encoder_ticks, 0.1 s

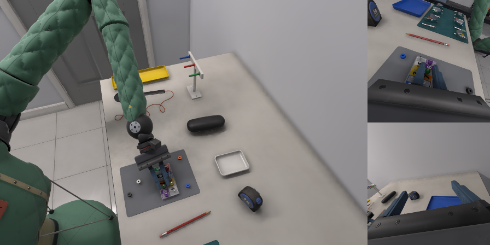R joints 31 36 10 122 -112 70 1, 754 -376 235, 82 56 -15, 55 -83 -11, 110. L joints -53 140 40 135 -16 -8 -64, 595 9 29, 26 -80 -53, -95 -31 0, 19. Torso joints 487. Camera 632 -258 710, 8 60 -80, 99 -14 -1
2402,2462,2163,3440,774,2842,2057,110,1445,3637,2504,3583,1867,1955,1315,19,487

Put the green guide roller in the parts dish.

2402,2463,2163,3441,774,2842,2057,110,1439,3637,2503,3583,1864,1950,1313,19,487
